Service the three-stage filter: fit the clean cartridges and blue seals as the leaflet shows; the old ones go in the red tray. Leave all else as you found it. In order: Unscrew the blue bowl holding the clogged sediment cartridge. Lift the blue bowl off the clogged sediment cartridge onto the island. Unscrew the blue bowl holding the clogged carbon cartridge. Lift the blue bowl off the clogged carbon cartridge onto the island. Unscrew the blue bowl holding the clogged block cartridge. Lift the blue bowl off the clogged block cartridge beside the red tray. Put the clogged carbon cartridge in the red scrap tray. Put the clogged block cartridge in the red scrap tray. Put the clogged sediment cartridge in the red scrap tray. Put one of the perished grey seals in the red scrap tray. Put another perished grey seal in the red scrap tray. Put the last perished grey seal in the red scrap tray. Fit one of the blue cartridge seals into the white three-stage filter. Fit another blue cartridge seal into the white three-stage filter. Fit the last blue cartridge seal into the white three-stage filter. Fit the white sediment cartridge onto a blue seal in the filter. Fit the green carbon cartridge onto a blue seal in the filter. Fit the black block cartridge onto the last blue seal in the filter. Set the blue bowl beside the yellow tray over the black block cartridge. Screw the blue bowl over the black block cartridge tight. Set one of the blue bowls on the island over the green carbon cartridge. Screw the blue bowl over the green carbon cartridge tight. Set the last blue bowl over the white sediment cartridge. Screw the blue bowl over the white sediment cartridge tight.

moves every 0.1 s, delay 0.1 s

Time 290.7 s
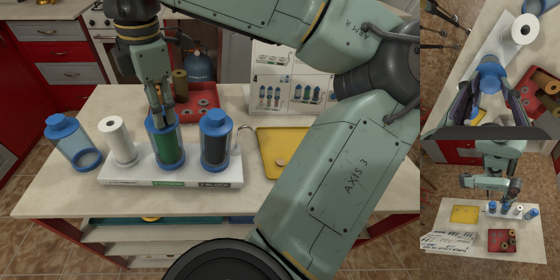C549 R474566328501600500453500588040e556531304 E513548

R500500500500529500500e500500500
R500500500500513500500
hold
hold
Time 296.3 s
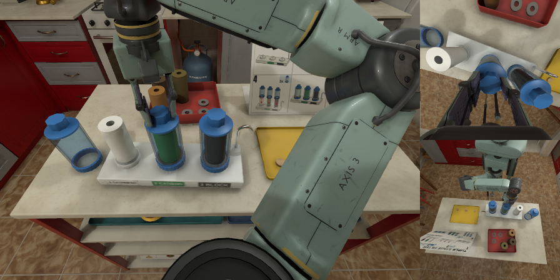C549 R474566328500600500597500522040e556534307 E513548

R500501500500556500500e501495495
R499501500500556500500e500499499
R499501500500557500500e500500500
R499501500500556500500e501501501
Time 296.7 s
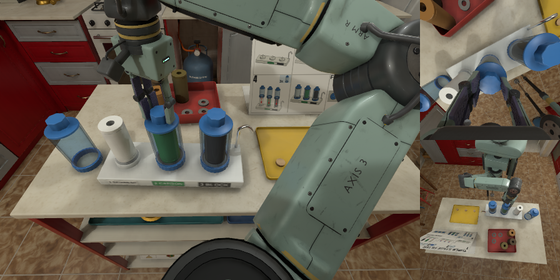C549 R474566328500600500588500452040e556531305 E513548

R499501500500556500500e501500500
R499501500500556500500e500503502
R499501500500555500500e501500499
R499501500500555500500e501501500
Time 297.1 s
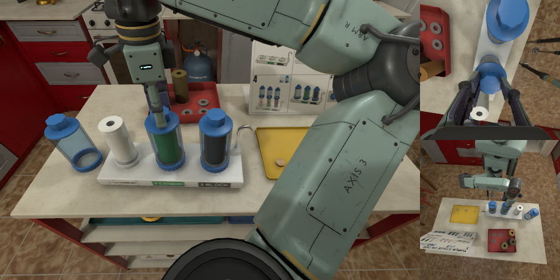C549 R474566328500600500515500401040e557531305 E513548

R499501500500557500500e501501500
R499501500500556500500e500501501
R499501500500556500500e501500499
R499501500500556500500e500501501
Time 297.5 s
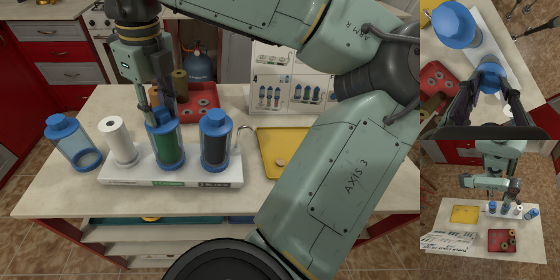C549 R474566328500600500445500417040e557531305 E513548

R500501500500557500500e501500500
R500501500500555500500e500501501
R500501500500556500500e500501500
R500501500500555500500e500501501
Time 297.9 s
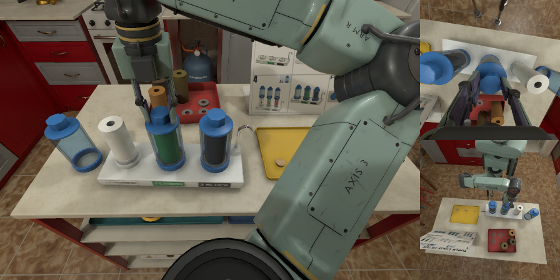C549 R474566328500600500400500495040e557531305 E513548

R500501500500555500500e500500500
R500501500500556500500e500502502
R500501500500556500500e500500500
R500501500500554500500e500497498
